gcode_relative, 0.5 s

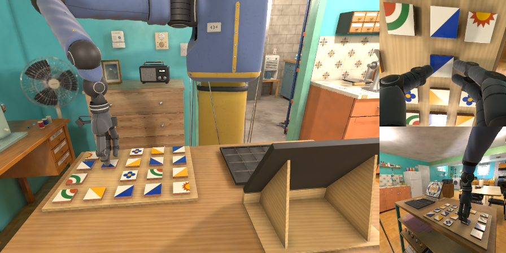R 627 -412 902, 1 0 -100, -97 -25 -1, 38, tips 0 -31 177, 15 29 178, -15 30 178. Camera 1231 0 1296, -91 -15 -39, -16 99 -2

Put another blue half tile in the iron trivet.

G91 G1 X-0.4 Y-0.6 Z-9.7 A0.0 B0.0 C0.0 S37.8
